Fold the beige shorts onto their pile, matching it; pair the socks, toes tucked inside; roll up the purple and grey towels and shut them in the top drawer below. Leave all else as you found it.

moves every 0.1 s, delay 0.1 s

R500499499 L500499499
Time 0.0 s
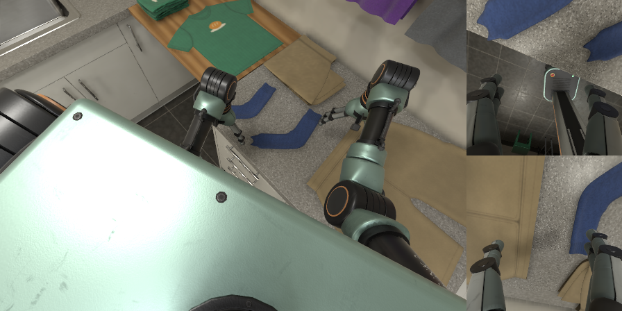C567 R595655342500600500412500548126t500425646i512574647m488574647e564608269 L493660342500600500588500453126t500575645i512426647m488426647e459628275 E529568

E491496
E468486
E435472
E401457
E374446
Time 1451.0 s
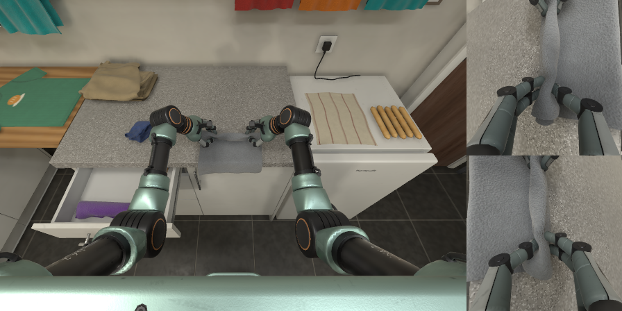C555 R519658388452579539499456590008t500485646i512507647m488512647e552616286 L481658388547579539500544410008t500517645i512493647m488491647e451616285 E500556

L500498503
R500498499
R500498498
hold
hold
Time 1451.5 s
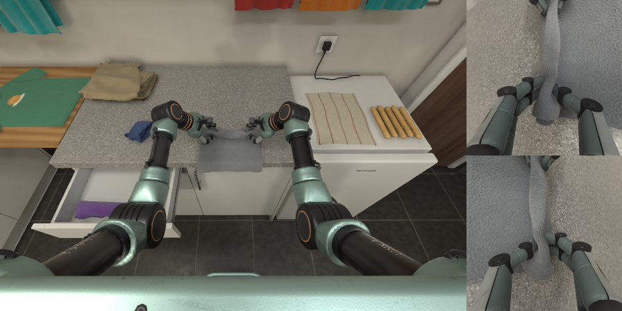C555 R519658389453579538499456590008t500485646i512507647m488512647e552616287 L481658389547579539500544410008t500517645i512493647m488491647e451616286 E500556

hold
hold
hold
hold
hold
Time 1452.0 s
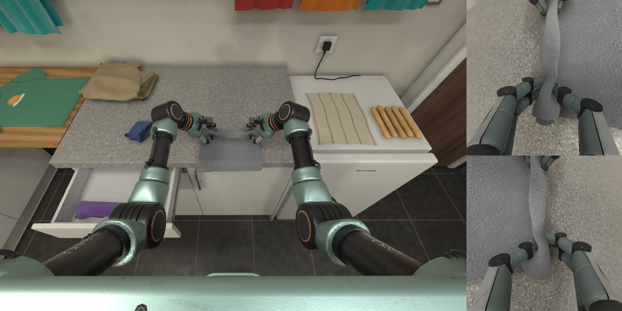C555 R519658389453579538499456590008t500485646i512507647m488512647e552616287 L481658389547579539500544410008t500517645i512493647m488491647e451616286 E500556

hold
hold
hold
hold
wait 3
B505500500
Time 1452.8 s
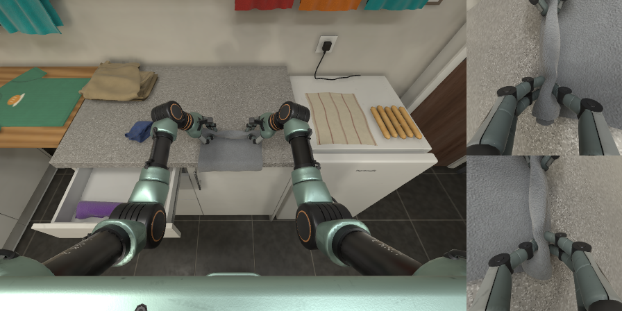C555 R519658389453579538499456590008t500485646i512507647m488512647e552616287 L481658389547579539500544410008t500517645i512493647m488491647e451616286 E500556

B517500500
B531500499
B542500499
B546501499
B545501499
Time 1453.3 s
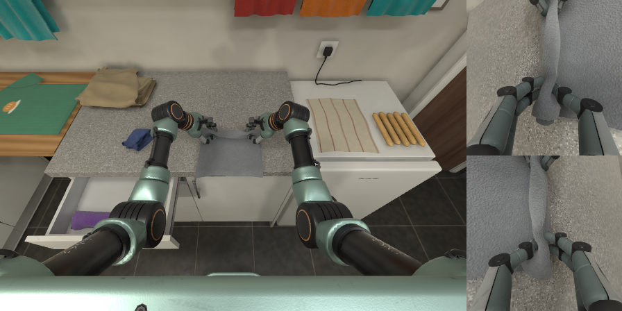C555 R519658390453579538499456590008t500485646i512507647m488512647e552615288 L481658390547579539500544410008t500517645i512493647m488491647e451615287 E500556

B537500499
B526500500
hold
hold
hold
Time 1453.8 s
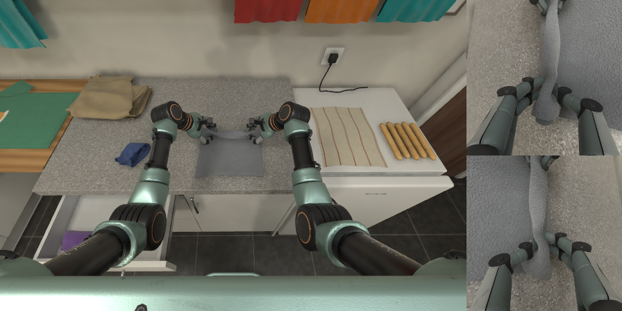C555 R519658388453579538499456590008t500485646i512507647m488512647e552616285 L481658388547579539500544410008t500517645i512493647m488491647e451616284 E500556

hold
hold
hold
hold
hold
